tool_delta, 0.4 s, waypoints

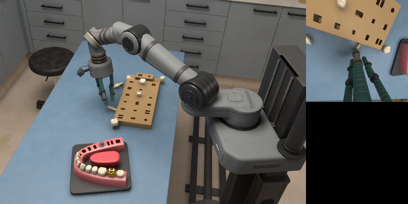R -156 961 1149, 14 99 -10, 81 -17 -57, 34. Base. Camera 1869, 3 64 77, 100 -5 0

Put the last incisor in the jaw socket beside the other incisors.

R503492513504510479500 B500500500
